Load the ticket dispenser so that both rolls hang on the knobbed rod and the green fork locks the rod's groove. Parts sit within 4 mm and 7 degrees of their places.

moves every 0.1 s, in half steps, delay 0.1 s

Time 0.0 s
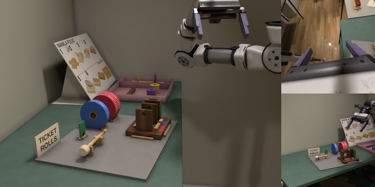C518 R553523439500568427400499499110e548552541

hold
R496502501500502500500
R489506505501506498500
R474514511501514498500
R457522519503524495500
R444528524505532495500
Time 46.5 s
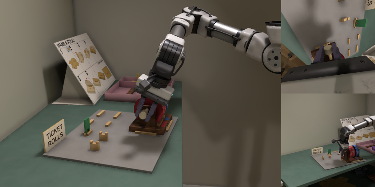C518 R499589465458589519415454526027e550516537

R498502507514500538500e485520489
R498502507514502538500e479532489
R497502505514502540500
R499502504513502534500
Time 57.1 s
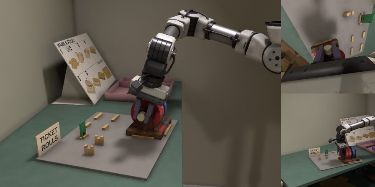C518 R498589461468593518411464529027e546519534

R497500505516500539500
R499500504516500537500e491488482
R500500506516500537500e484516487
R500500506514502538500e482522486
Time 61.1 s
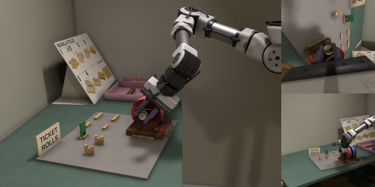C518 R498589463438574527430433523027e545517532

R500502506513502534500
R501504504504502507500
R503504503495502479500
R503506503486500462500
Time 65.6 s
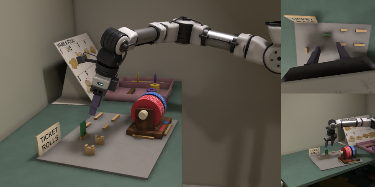C518 R459583465466593513514492599054e538528526

R466514503489530507500
R474512503491522506500
R482506501495514503500
R490502501497508503500
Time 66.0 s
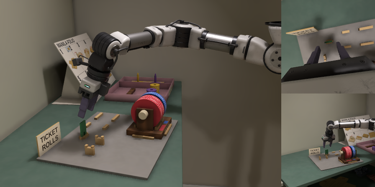C518 R453585466465593513531499595054e536531523

R496502499
hold
R500500500
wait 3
R499510502
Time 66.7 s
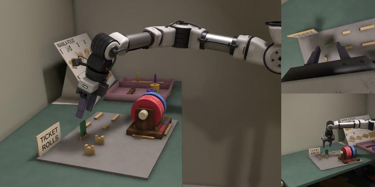C518 R453585465464592512532500595054e536531523

R499522502
R495538505
R493548506
R493546504
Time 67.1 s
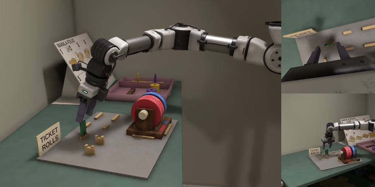C518 R452592466464593512532500595054e536534524

R494536501
R496522501
hold
R500504500
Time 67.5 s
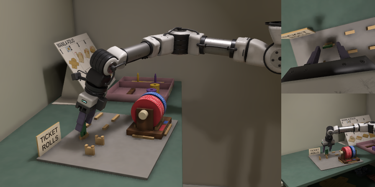C518 R451597467464593512532500595054e535537523

hold
R500500500500502500474
hold
hold
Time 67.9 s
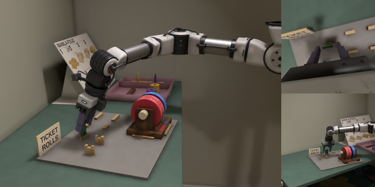C518 R451597467464592513533500594054e535537523

hold
hold
hold
hold
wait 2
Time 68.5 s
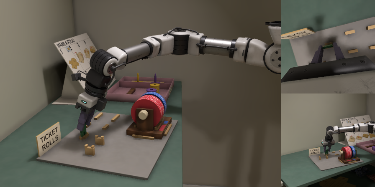C518 R451597467464592513533500594030e535537523

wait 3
R500490500
R500476500500498500500
R503460503500496500500
R510450506500490500500
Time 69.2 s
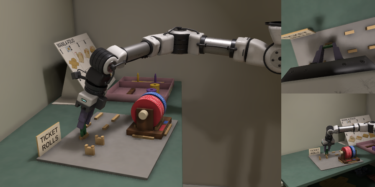C518 R451594467464592512532500595029e536535524

R521448511500480500500
R533452514500470500500
R542456520500464500500
R547458523500460500500
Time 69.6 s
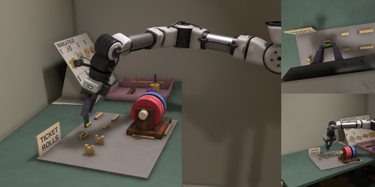C518 R456584469462592507517500599029e541530532

R552462524500458498500
R552464524500458498500
R553466524500460500500
R554470527500460500500
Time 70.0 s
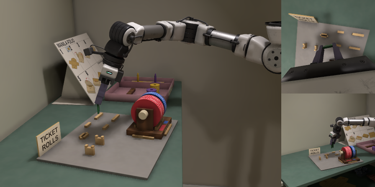C518 R466576474463593496487500599029e551528544

R556472527500460500500
R559474528500458498500
R561474528500458498500
R561474528500460500500
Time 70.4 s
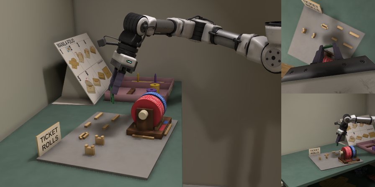C518 R478570480466593485459500591029e562529554

R559474528500460500500
R559476528500460500500
R561476528501458498500
R561476528501458498500
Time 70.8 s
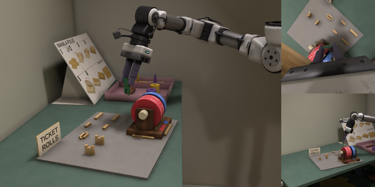C518 R490565486471593476435499576029e572532561

R561476530500460500500
R559480530500460500500
R556490527500460498500
R552500524500460498500
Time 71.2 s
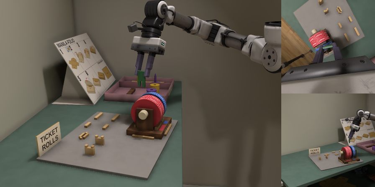C518 R503560492479593469416499554029e581536565

R542516518500464498500
R531526515500470500500
R517536508500482500500
R507538504
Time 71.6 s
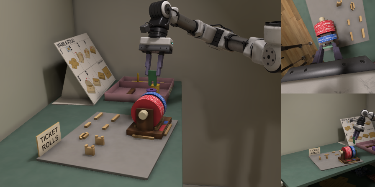C518 R510564495487593465406500533029e585542567

R502530500
R500516500
R498506500
hold
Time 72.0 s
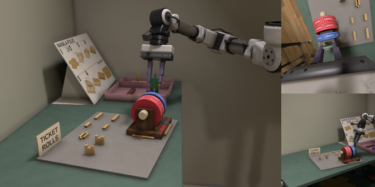C518 R511569496488593465405500532029e586544568

hold
hold
R500498500500498500500
hold
R500500500
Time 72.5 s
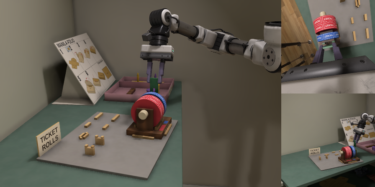C518 R511569496488593465405500531029e586544568

hold
hold
R498504492500502500500
R498508486
R498514486500502500500
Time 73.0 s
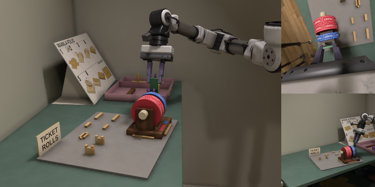C518 R511570494488593465405500532029e585544567

R498518490
R499522494
R500522498
R500516500
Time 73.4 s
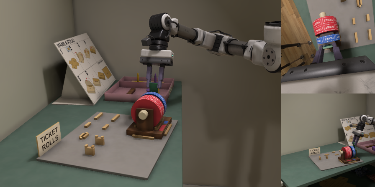C518 R510574493488593465405500533029e585546567

R500508500
R500504500
hold
hold
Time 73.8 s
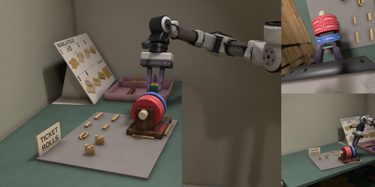C518 R510575493488593465405500532029e585547567

hold
R500508500
R500518500
R500528500
R500528500
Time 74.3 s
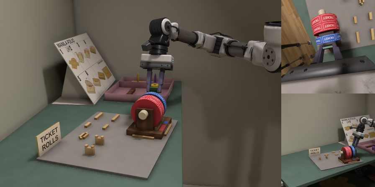C518 R510578493488593465405500532029e585549567

R500522500
R500512500
hold
hold
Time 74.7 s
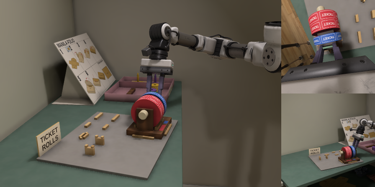C518 R510581493488593465405500533029e586550568

R500502500501500498500
hold
hold
hold
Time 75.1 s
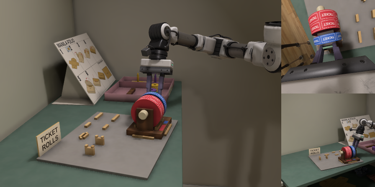C518 R510581493488593465405500533029e585550567

R500502500500500500516
hold
hold
hold
hold
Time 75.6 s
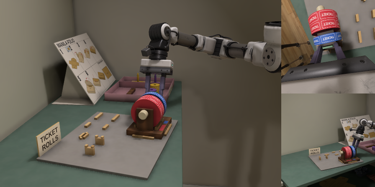C518 R510582493488593465405500533045e585550567

hold
R502496501e502506501
R503486505
R505470511
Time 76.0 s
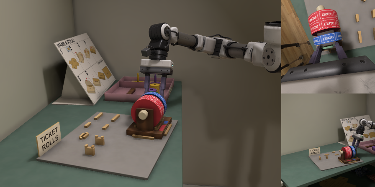C518 R511581493488593465405500533045e586551567

R508448516
R520430515
R534414510
R540412504
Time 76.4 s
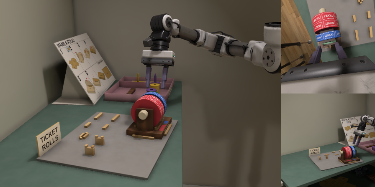C518 R513570496488593465405500533045e588544569

R537420501
R529436501
R523454500
R515470500
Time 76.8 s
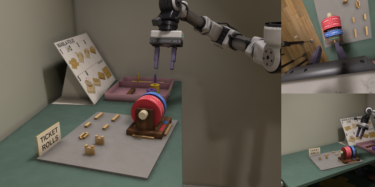C518 R520554496488593466406500533045e591537569

R508484500
hold
hold
hold
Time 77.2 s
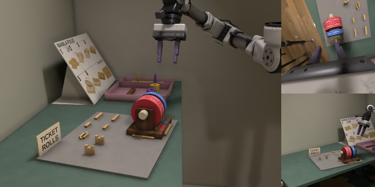C518 R522551497488593465406500533045e591535569

R500500500
hold
hold
hold
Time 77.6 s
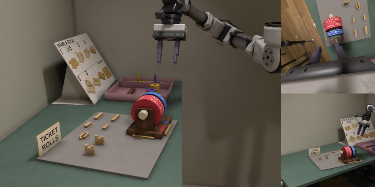C518 R522551497488593465405500533045e591535569

hold
hold
hold
hold
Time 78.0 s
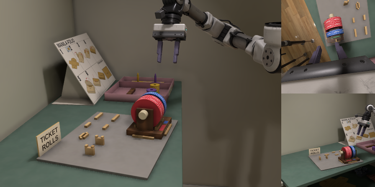C518 R522551497488593465405500533045e591535569

done
